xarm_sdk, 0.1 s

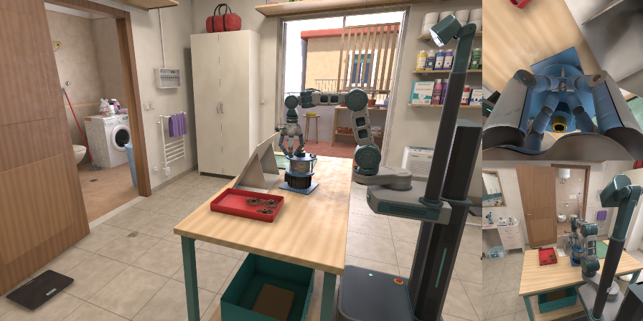R 564 84 210, -1 0 -100, 16 -99 0, 24, tips 0 -22 157, 21 0 158, 0 22 157, -22 0 157. Base. Camera 291 1434 585, 36 -88 -29, -93 -38 -1
arm.set_servo_cartesian([564.3, 84.2, 209.6, -179.9, 0.4, 9.3])
arm.set_gripper_position(128)
arm.move_thumb(0.0, -21.6, 156.9)
arm.move_index(21.4, 0.0, 157.6)
arm.move_middle(0.0, 21.7, 157.2)
arm.move_ring(-21.7, 0.0, 156.9)
base.move(0.0, 0.0, 0.0)

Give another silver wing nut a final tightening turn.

arm.set_servo_cartesian([561.6, 82.9, 229.5, -179.9, -0.1, 17.8])
arm.set_gripper_position(126)
arm.move_thumb(0.0, -20.6, 157.9)
arm.move_index(20.8, 0.0, 157.9)
arm.move_middle(0.0, 21.3, 157.3)
arm.move_ring(-21.4, 0.0, 156.9)
base.move(-0.1, 0.0, 0.0)
